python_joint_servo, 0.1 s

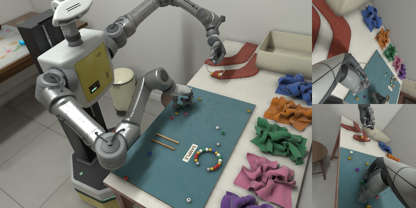R joints 69 33 -65 126 48 -78 56, 530 79 16, 1 1 -100, 68 73 1, 10, tips 17 32 122, 18 70 124, 7 47 80, -11 43 72. L joints 84 95 -85 109 143 -41 79, 603 308 139, 1 -98 -17, -58 -14 80, 1, tips 17 -39 134, 17 -63 135, 7 -49 68, -11 -47 60. Torso joints 512. Camera 888 -717 786, -41 64 -65, 89 45 -11
right.servo_j([1.199, 0.581, -1.142, 2.195, 0.831, -1.355, 0.972])
right.gripper.move(0.010)
right.move_thumb(0.017, 0.032, 0.122)
right.move_index(0.018, 0.070, 0.124)
right.move_middle(0.007, 0.047, 0.080)
right.move_ring(-0.011, 0.043, 0.072)
left.servo_j([1.466, 1.654, -1.475, 1.910, 2.493, -0.720, 1.387])
left.gripper.move(0.001)
left.move_thumb(0.017, -0.039, 0.134)
left.move_index(0.017, -0.063, 0.135)
left.move_middle(0.007, -0.049, 0.068)
left.move_ring(-0.011, -0.047, 0.060)
torso.move(0.512)

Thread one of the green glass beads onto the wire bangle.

right.servo_j([1.190, 0.579, -1.148, 2.190, 0.819, -1.348, 0.969])
right.move_index(0.018, 0.069, 0.124)
right.move_ring(-0.011, 0.043, 0.071)
left.gripper.move(0.000)
left.move_thumb(0.024, -0.054, 0.129)
left.move_index(0.020, -0.046, 0.128)
